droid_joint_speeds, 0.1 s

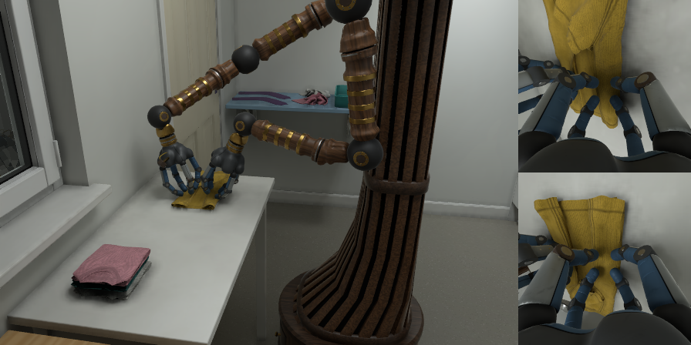R joints -7 59 -88 44 81 -80 96, 629 139 828, -30 0 -96, 67 -71 -21, 38, tips 0 -29 179, 29 0 179, 0 29 179, -29 0 179. L joints -7 -15 -8 117 -8 -78 59, 523 138 830, 42 0 -91, -65 -70 -30, 37, tips 0 29 179, 28 0 179, 0 -28 179, -29 0 179. Torso joints 509. Base. Camera 82 1592 1521, 17 -91 -38, -98 -18 -1

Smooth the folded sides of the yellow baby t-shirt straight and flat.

[-0.06, -0.02, 0.02, -0.13, 0.01, 0.03, -0.07, 0.80, 0.000, 0.000, 0.000, 0.000, 0.000, 0.000, 0.000, 0.000, 0.000, 0.000, 0.000, 0.000, 0.00, 0.00, 0.00, -0.04, 0.00, 0.03, 0.01, 0.81, 0.000, 0.000, 0.000, 0.000, 0.000, 0.000, 0.000, 0.000, 0.000, 0.000, 0.000, 0.000, -0.001, 0.000, 0.000, 0.00]
